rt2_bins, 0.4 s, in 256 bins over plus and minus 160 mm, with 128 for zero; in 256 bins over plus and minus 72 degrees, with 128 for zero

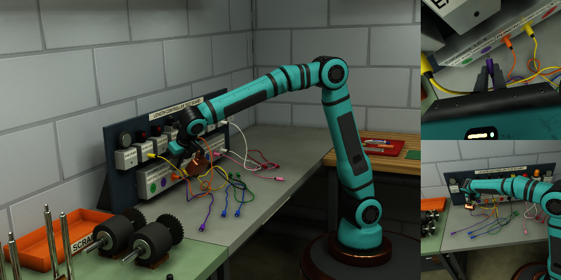R 548 572 134, 51 -6 -86, -10 -99 1, 13. Camera -694 1761 668, 64 -72 -25, -75 -65 -5

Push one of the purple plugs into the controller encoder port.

0 142 125 91 128 128 148 255
